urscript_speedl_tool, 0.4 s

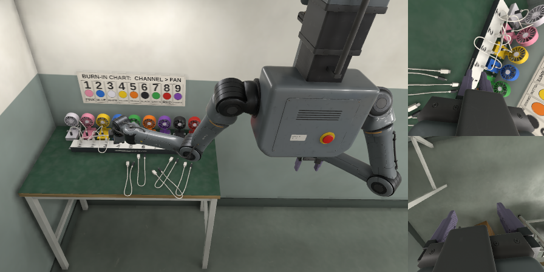R 588 1007 1022, 0 100 0, 100 0 7, 94. L -390 978 1131, -32 84 44, -24 -52 82, 20. Base. Camera 1133, 4 63 77, 100 -7 0

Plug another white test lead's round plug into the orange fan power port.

speedl(in_tool([0.000, 0.000, 0.000, 0.00, 0.00, 0.00]), a=5) # right
rq_move(0) # right
speedl(in_tool([-0.017, -0.035, 0.009, -0.09, -0.15, -0.61]), a=5) # left
rq_move(201) # left
set_base([0.000, 0.000, 0.000])
